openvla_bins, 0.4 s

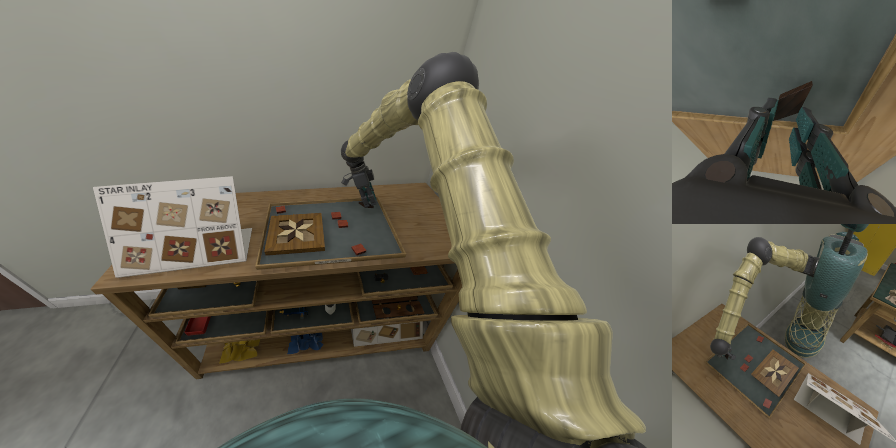R 149 -107 989, 38 76 53, 15 -61 78, 28. Camera 612, 0 -78 -62

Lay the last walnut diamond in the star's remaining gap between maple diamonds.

69 148 99 128 116 119 0
